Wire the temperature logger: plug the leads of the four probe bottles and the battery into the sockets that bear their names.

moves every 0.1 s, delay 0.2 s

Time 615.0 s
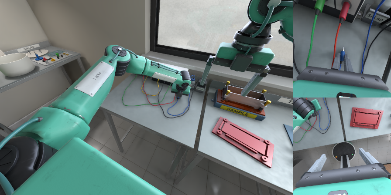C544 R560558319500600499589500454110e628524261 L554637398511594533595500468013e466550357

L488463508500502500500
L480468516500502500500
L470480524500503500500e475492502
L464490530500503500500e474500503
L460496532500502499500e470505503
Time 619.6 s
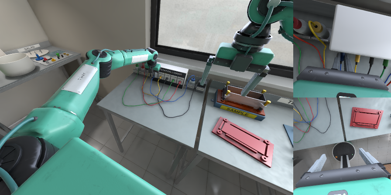C544 R560557319500600500589500454110e628524262 L512624447515595529589500455013e447555360

hold
hold
L501498503
L498498498
L498498497
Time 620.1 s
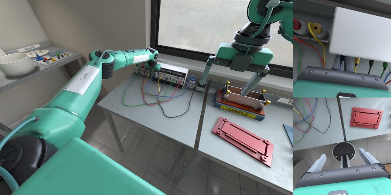C544 R560557320500600500589500454110e629524262 L513624448514595528589500455013e450556361

hold
hold
hold
L500498497500500500519
hold
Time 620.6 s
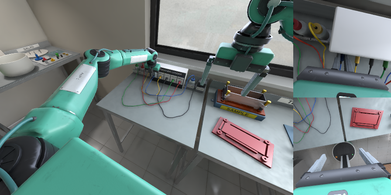C544 R560558319500600499589500454110e628524261 L512624447516594531589500455013e445554359

hold
hold
L500498499e506499499
L499494497
L498486495
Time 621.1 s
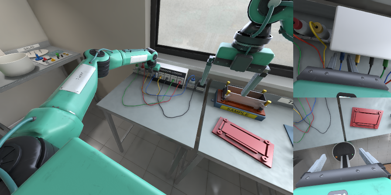C544 R560557319500600499589500454110e628524261 L512624446516594531589500455032e444554360

L495479490
L493471485
L489467478
L486467472e471476494
L484470470
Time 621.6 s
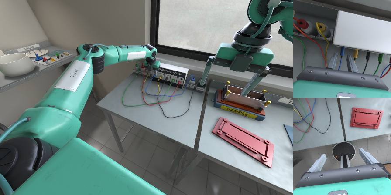C544 R560558319500600499589500454110e628524261 L510616443516594531589500455032e439548359

L486472471
L489478477
L492484483
L496490490
L498495494
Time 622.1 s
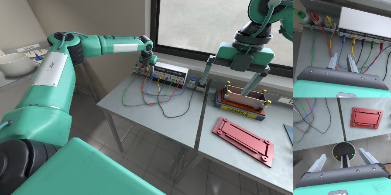C544 R560557319500600499589500454110e628524261 L503601429516594531589500455032e422537355

hold
L500498498
hold
hold
hold
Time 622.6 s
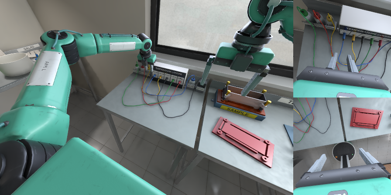C544 R560557319500600499589500454110e628524261 L502599426516594530589499455032e419536354

hold
hold
hold
hold
hold
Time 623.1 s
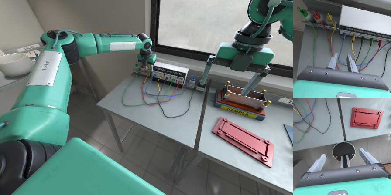C544 R560557319500600499589500454110e628524261 L502599427516594530589499455032e420536354

hold
hold
hold
hold
hold
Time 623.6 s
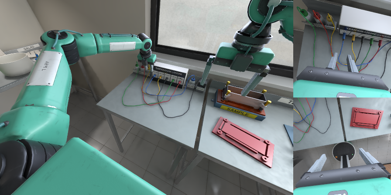C544 R560557319500600499589500454110e628524261 L502599427516594530589499455032e420536354

done
